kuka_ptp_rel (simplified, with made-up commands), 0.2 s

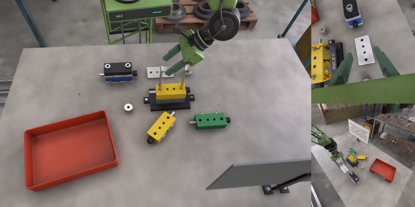R joints -18 33 117 -44 60 -32, 693 58 40, -8 -66 -74, -99 12 0, 60. Torso joints 631. Base. Camera 1205 -108 638, -52 13 -85, 21 98 3

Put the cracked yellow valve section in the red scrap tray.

PTP_REL {A1 -0.40, A2 -0.84, A3 -2.62, A4 1.87, A5 1.80, A6 -2.46}
